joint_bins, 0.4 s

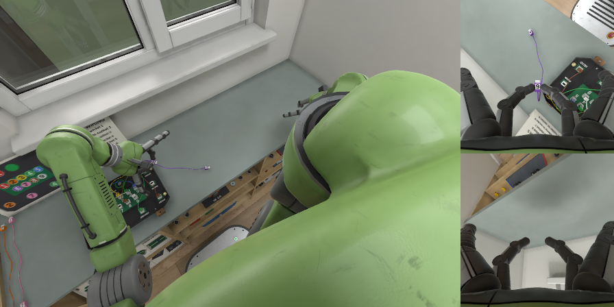R joints 70 -21 74 63 57 -114 -88, 323 -621 147, 44 -24 -87, 48 88 0, 126, tips 18 -98 131, 18 104 128, -18 21 146, -18 -22 147. L joints -15 -18 70 76 90 -152 33, 450 -7 184, 6 -44 -89, -51 76 -41, 126, tips 18 98 131, 18 -104 128, -18 -11 146, -18 13 146. Torso joints 642. Base. Camera 85 -41 731, 39 -29 -87, -60 -80 0

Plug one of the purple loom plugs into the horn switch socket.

128 128 129 127 129 126 130 255 128 128 128 128 128 128 128 128 128 128 128 128 105 116 103 171 43 151 46 255 128 128 128 128 128 128 128 128 128 128 128 128 125 128 128 128
